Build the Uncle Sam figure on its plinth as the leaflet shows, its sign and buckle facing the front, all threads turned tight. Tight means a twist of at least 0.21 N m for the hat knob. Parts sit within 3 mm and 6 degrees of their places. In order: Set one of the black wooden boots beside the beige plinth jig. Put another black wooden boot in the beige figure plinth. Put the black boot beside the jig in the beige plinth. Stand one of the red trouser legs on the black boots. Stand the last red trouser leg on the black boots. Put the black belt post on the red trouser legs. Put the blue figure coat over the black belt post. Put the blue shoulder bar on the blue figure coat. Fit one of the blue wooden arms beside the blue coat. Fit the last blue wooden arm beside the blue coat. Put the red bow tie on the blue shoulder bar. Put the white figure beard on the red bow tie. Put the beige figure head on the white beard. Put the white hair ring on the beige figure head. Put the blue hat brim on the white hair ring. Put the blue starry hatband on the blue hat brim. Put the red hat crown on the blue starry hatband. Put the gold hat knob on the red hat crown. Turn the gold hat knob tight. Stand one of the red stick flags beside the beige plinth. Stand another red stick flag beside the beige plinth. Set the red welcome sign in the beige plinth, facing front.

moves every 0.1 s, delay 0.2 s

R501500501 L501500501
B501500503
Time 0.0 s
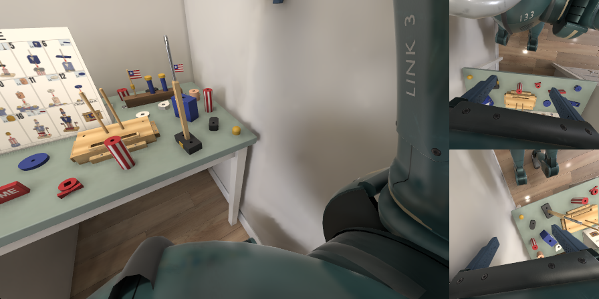C543 R511500344495600493408493461109e517477280 L457498277501600500409501459110e414473221 E477543

L500500500 B504500512
B508500525
R499501500 B512500538
B516500549
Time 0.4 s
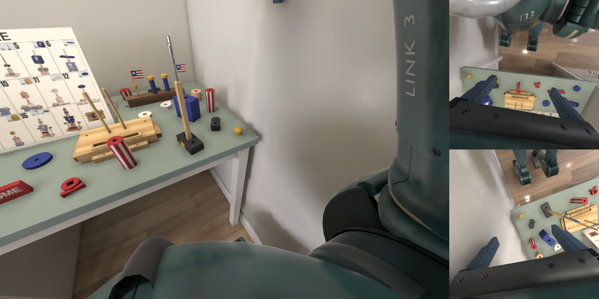C543 R511500344495600493408493461109e517477279 L457498277501600500409501459110e414473221 E477543

B519500558
B522500567
B524500573
B525500578
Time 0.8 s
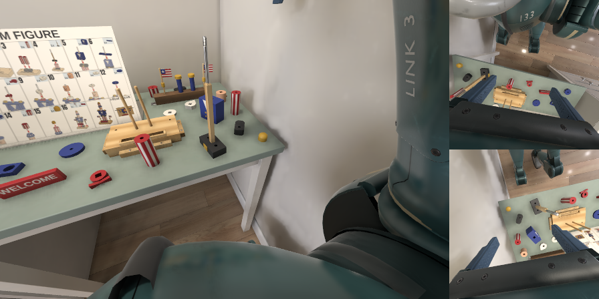C543 R511500344495600493408493461109e518477278 L457498277501600500409501459110e414473222 E477543

B525500580
B525501580
B525501578
B524501575
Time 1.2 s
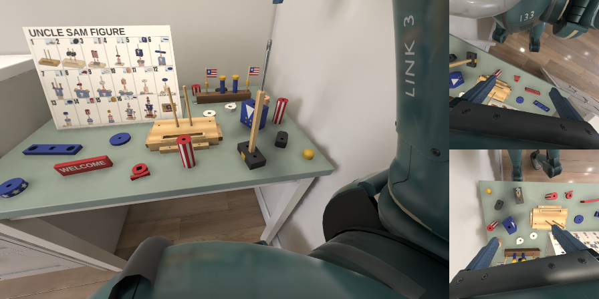C543 R511500344495600493408493461109e518477278 L457498277501600500409501459110e415473222 E477543

B522500569
B520500561
B517500551
B513500541
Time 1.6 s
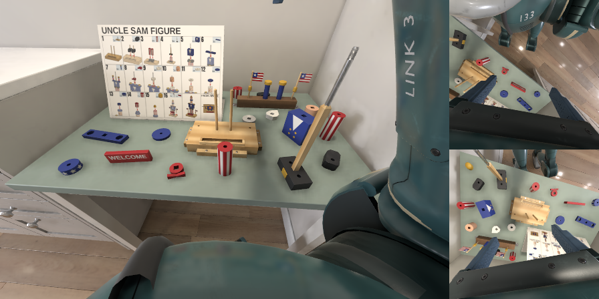C543 R511500344495600493408493461109e518477279 L457498277501600500409501459110e415473222 E477543

B509500529
B505500516
hold
hold
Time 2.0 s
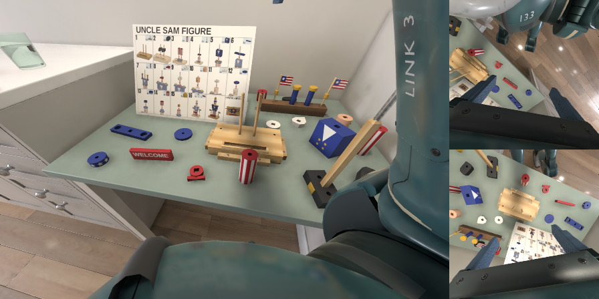C543 R511500344495600493408493461109e517477279 L457498277501600500409501459110e414473221 E477543

hold
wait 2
R500499500 L500499500
R500496500e500496500 L500496500e500496500
R500491500e500490500 L500491500e500491500
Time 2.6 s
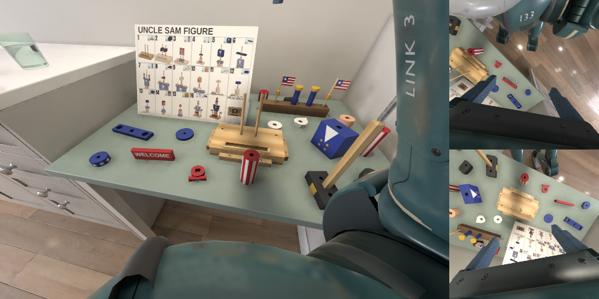C543 R511500344495600493408493461109e516477280 L457498277501600500409501459110e414473221 E477543

R500486500e500485500 L500486500e500485500
R500481500e500481500 L500481500e500481500
R500476500e502478501 L500476500e501478500
R500473500e508474501 L500473500e502477501
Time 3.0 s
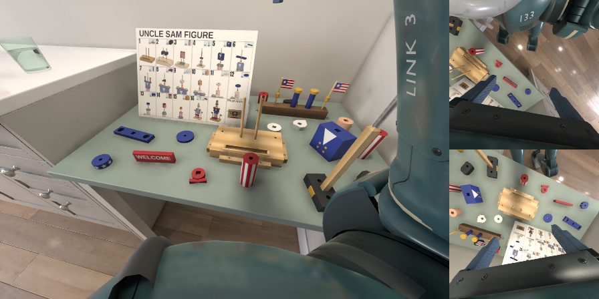C543 R511500344495600493408493461109e516477280 L457498277501600500409501459110e414473221 E477543

R500475500e506476500 L500475500e501478501
R501478500e501478500 L500478500e500479500
R500478500e501478500 L500478500e500479500
R500479500e500478500 L500479500e499479500
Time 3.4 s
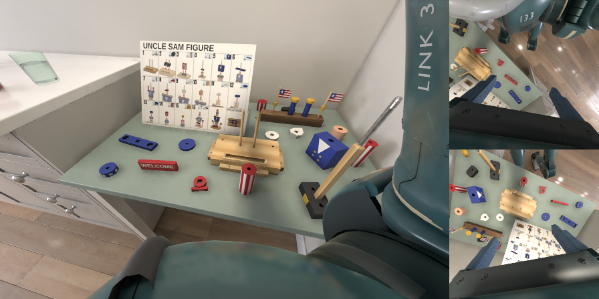C543 R511499344495600493408493461109e518476280 L457496277501600500409501459110e415472221 E477543

R500479500e500479500 L500479500e500479500
R499481500e498480500 L500480500e499479500
R500479500e500479500 L500479500e500479500
R500479500e499479500 L500480500e500479500
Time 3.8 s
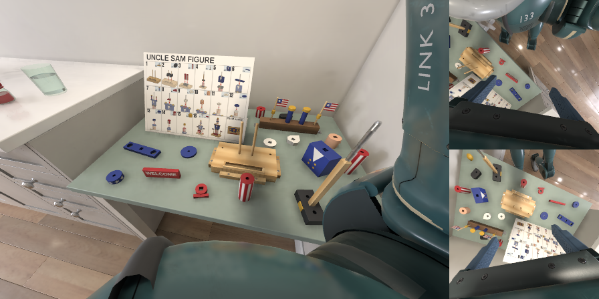C543 R511499344495600493408493461109e518476280 L457497277501600500409501459110e415472221 E477543

R500478500e501478500 L500479500e500478500
R500478500e501478500 L500478500e500478500
R500479500e499479500 L500479500e500478500
R500479500e499479500 L500479500e500478500
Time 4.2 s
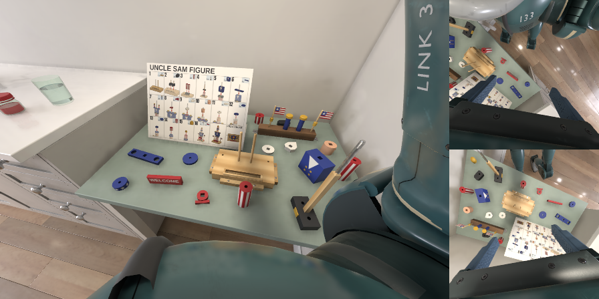C543 R511499344495600493408493461109e518476280 L457497277501600500409501459110e415472221 E477543

R500480500e499479500 L500479500e500479500
R500479500e500479500 L500479500e500479500
R500479500e500479500 L500479500e500479500
R500479500e500479500 L500479500e500479500
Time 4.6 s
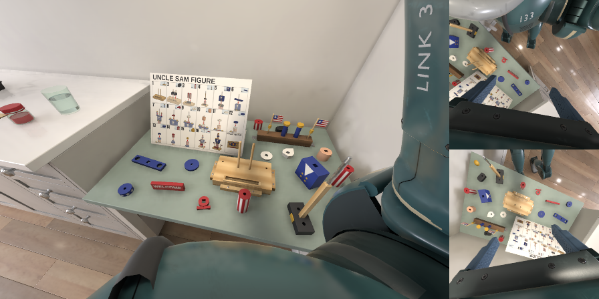C543 R511499344495600493408493461109e518476280 L457497277501600500409501459110e415472221 E477543

R500479500e501479500 L500479500e500479500
R500479500e501479500 L500479500e500479500
R500479500e499479500 L500480500e500479500
R500483500e493482499 L500483500e498479499
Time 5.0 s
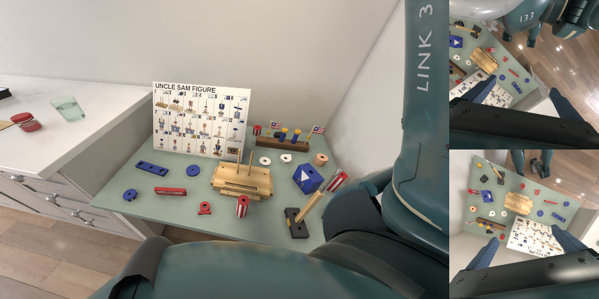C543 R511499344495600493408493461109e518476280 L457497277501600500409501459110e415472221 E477543

R500488500e491485499 L500488500e498482499
R500493500e495491499 L500493500e498490499
hold
L500499500
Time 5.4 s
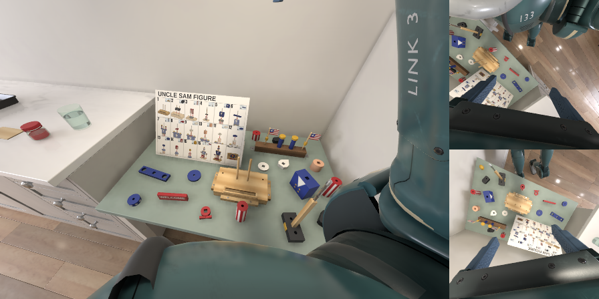C543 R511500344495600493408493461109e516477280 L457498277501600500409501459110e414473221 E477543

hold
hold
R500500500
E498502
E491506
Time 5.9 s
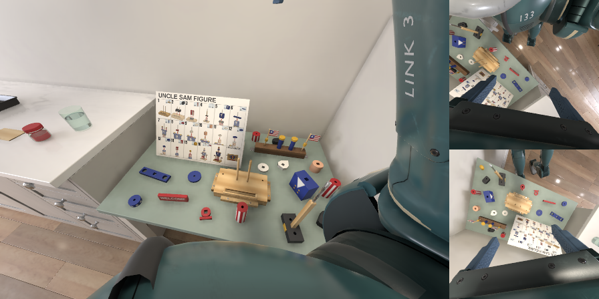C543 R511500344495600493408493461109e516477280 L457498276501600500409501459110e414473221 E477543

E486510
E487508
hold
hold
hold
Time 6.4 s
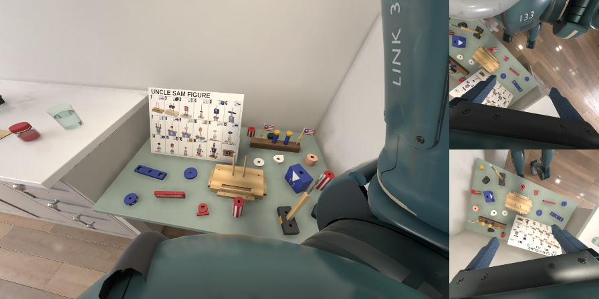C545 R506500345496600493410493457109e514477281 L455498275501600500411501455110e414472217 E475545

hold
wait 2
R506499507e508498506 L494507502500499500500e492505504
R514499515501501500461e515497514 L488515505499496499500e483510507
R522500527502502501500e516501523 L482523508497489498500
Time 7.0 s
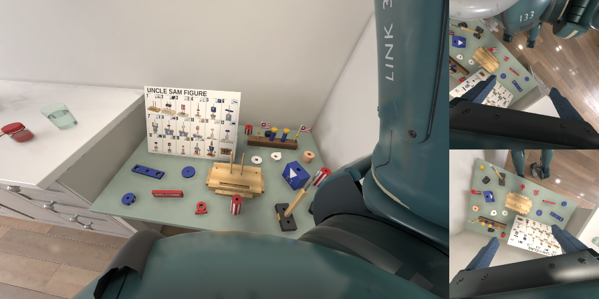C545 R505500345496600493410493456109e513477281 L454498274501600500411501454110e415472216 E474545

R528501534503504501500e515505529 L479527508495483497500
R534505539503505501500e518506532 L477529508494479496500
R536509541504506501500e519508532 L476530509493477494500
R535515542505506501500e516511530 L476531509494476494500
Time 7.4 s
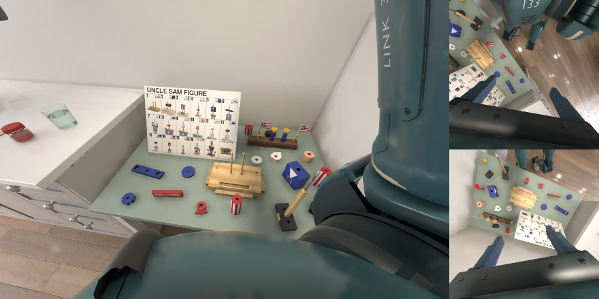C545 R515499357494600496409493460083e519477289 L446508277505600496421501439110e408476218 E474545

R534520540505506501500 L476531509495476494500
R532525538505505501500 L477530510495476493500e476520501
R531530536505505501500 L477530510496476493500e475523502
R527536534505506500500 L477531511496476493500
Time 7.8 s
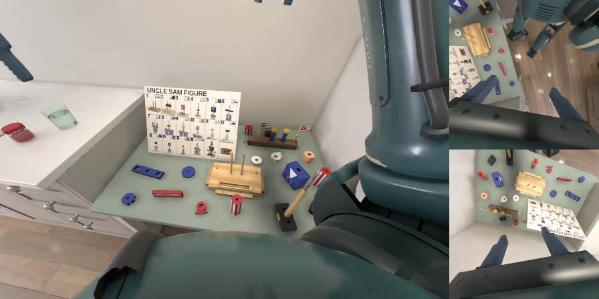C545 R529507374492600503406494467070e527481302 L436521281516598491446501416110e400481217 E474545

R525540530505506500500 L477530511497476492500e478523496
R524542527505505500500 L478530511498476492500e477526494
R522545525505504500500 L477530511499476492500e478526492
R519548524505504500500e494517515 L477529512500476492500e479528491
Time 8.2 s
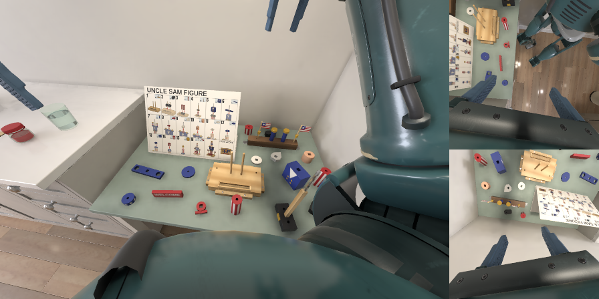C545 R540522388492599510403495474070e531486310 L426534285530595493479500402110e390490217 E474545

R517549522504504500500e494519515 L476530513501476492500e480528489
R516550520504504499500e497518515 L476530513501476492500
R515551518504503499500 L476530513501476492500e485527487
R514553516503503499500 L476529513502476492500e485531486
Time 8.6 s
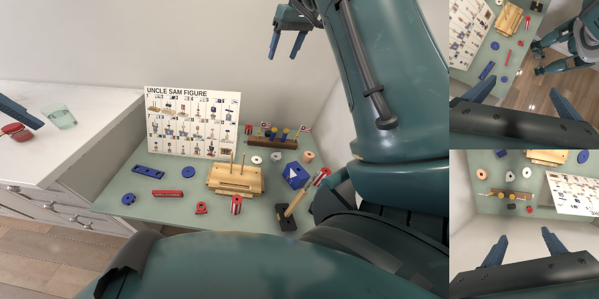C545 R548542397493598516402496480070e530493316 L417547290542591506514500401110e382502213 E474545

R512553515503503500500 L475530514503476493500
R511554514503503500500 L476529514504478494500
R511554512503503500500 L478527512504481494500e492524488
R510555511503502499500 L481522509502488496500
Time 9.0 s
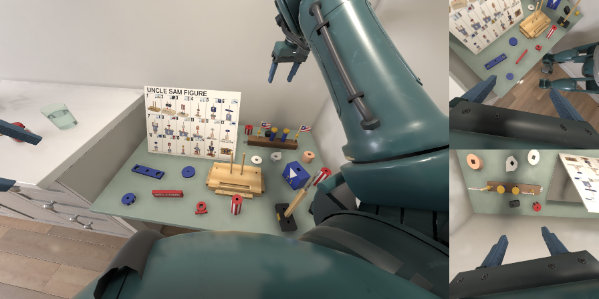C545 R554564404494598521401497484070e530500322 L406559295546585524547500412110e376514208 E474545

R509554511503502499500e500530514 L485517506501494498500
R508556510503502500500e501533514 L493509504
R507556509503502500500
R506555507503502500500 L500499500
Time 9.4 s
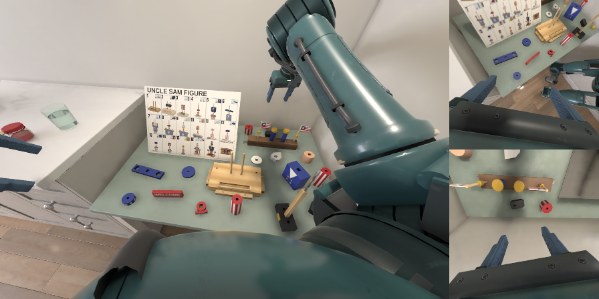C545 R558588409496597525401499487070e531512329 L399568299546582534560499420110e373521205 E474545

R505554507502502499500e502539510
R504552506502502499500e501540508
R503547504e501540506
R502535502e502530503
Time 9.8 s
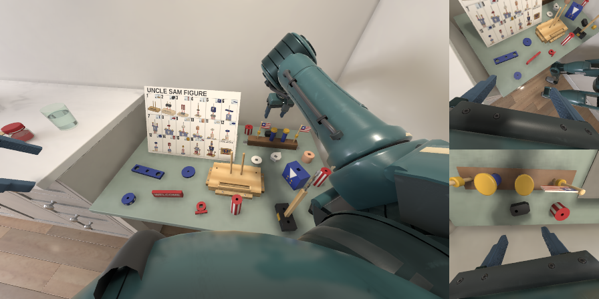C545 R560611412497596528400500490070e532526334 L399568299546582534560499420110e373521205 E474545

R501523501
R500511501
hold
hold
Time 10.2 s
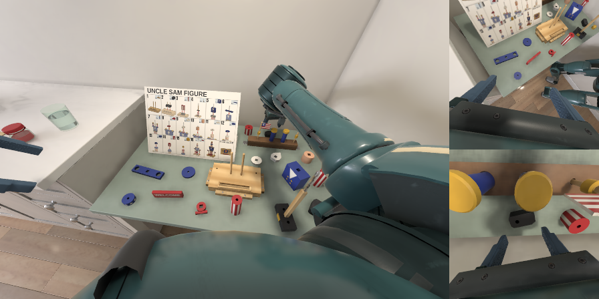C545 R561625413497596529400500491070e533540335 L399568299546582534560500420110e373521205 E474545

R500499499
hold
hold
R500505497
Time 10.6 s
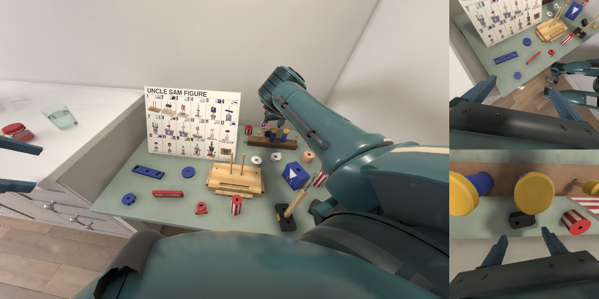C545 R561625412497596529400500491070e533541335 L399568299546582534560499420110e373521205 E474545

R500511493
R500514493500499501500
R500514495
R501512497e499511500
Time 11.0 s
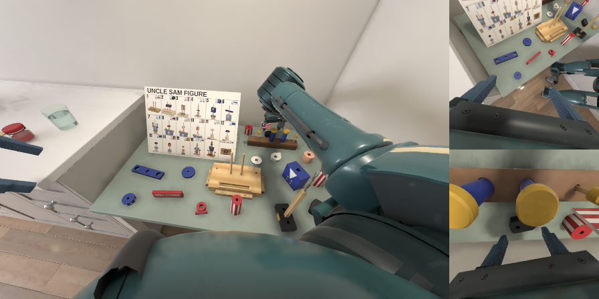C545 R561628411497596529400500491070e533541335 L399568299546582534560499420110e373521205 E474545

R500510499e497513499
R499506500
R499504500
hold
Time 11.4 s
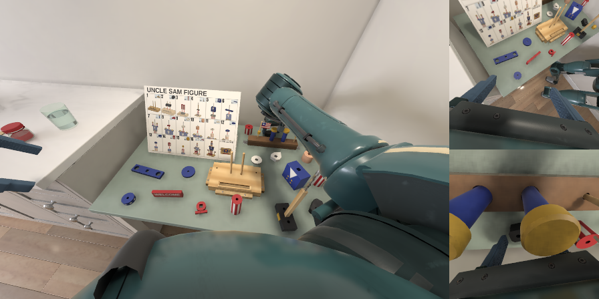C545 R561632410496596529400499490070e532544335 L399568299546582534560499420110e373521205 E474545

hold
hold
R501500500500500500460
R501500500500500500460
R500500500500500500460
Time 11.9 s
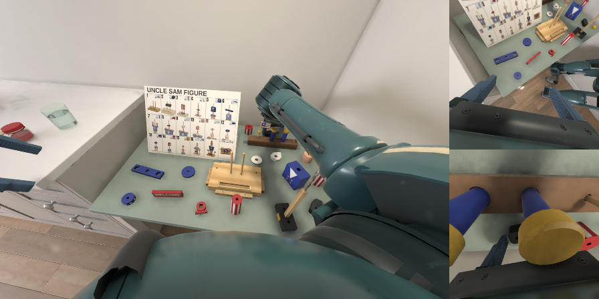C545 R561633410496596529400499490070e532545335 L399568299546582534560499420110e373521205 E474545

R500500500500500500460
R500500500500500500490
R500500500500500500490
R500500500500500500490
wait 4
R500494501
R500488503
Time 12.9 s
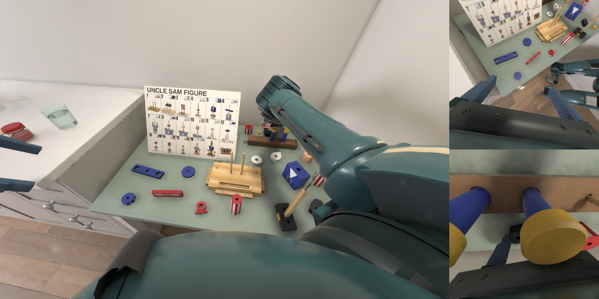C545 R561633410496596529400499490056e532545335 L399568299546582534560499420110e373521205 E474545

R499483504
R499483504
R499482504
R500481503
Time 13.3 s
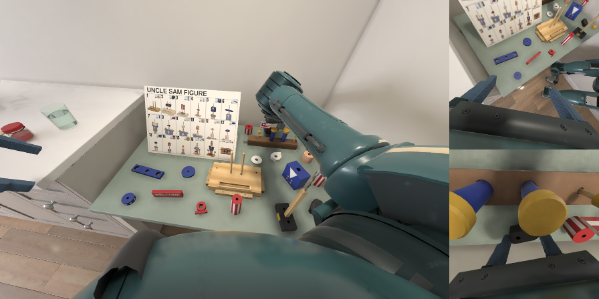C545 R561628411496596529401499490056e532543335 L399568299546582534560499420110e373521205 E474545

R500479501
R499476498
R498469492500496500500
R497461485500492500500
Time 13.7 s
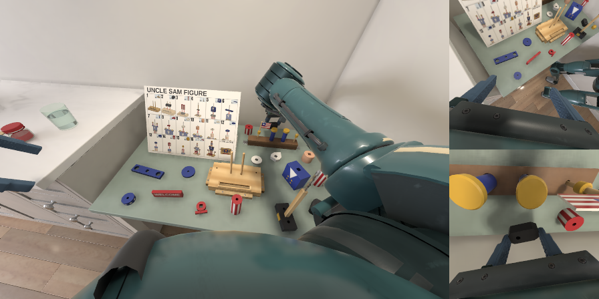C545 R561619412496596529400499490056e531538335 L399568299546582534560499420110e373521205 E474545

R497456479500490500500
R495454476499488500500
R495454473499486500500
R496456471500486500500e491459482
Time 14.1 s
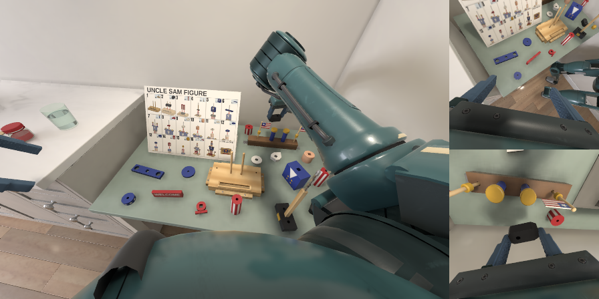C545 R560603405493595529402499479056e526525332 L399568299546582534560499420110e373521205 E474545

R496459469500485500500e492460479
R494461468499484500500e493464478
R494463466499483500500
R494465465500482500500
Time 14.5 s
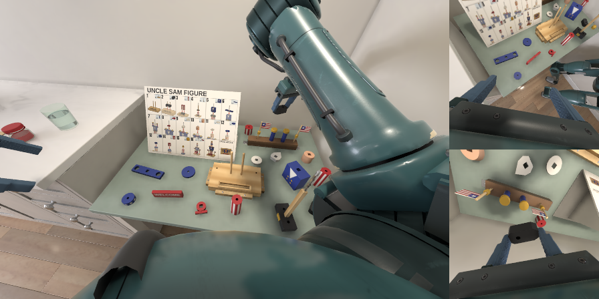C545 R558585393487595527409499459056e522508324 L399568299546582534560499420110e373521205 E474545

R495469463500480500500
R494474461499479500500
R494480460499479500500
R494485460500478500500
